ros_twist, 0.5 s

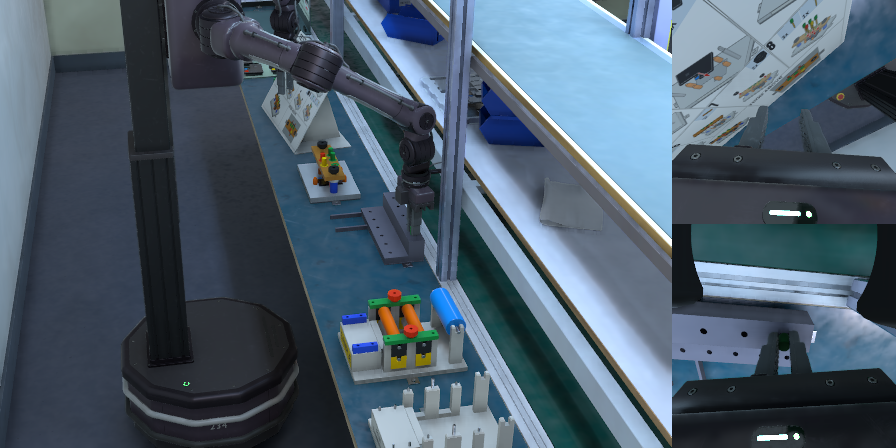R 490 -428 75, 0 0 -100, 17 -99 0, 12. L 300 344 158, 0 0 -100, -64 -76 0, 37. Base. Camera -104 -2467 1238, 17 86 -48, 98 -19 0

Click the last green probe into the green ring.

right_twist: {linear: {x: -0.002, y: 0.001, z: 0.049}, angular: {x: 0.00, y: 0.00, z: 0.00}}
right_gripper: {position: 0.000}
left_twist: {linear: {x: 0.000, y: 0.000, z: 0.000}, angular: {x: 0.00, y: 0.00, z: 0.00}}
left_gripper: {position: 0.037}
cmd_vel: {linear: {x: 0.000, y: 0.000}, angular: {z: 0.000}}
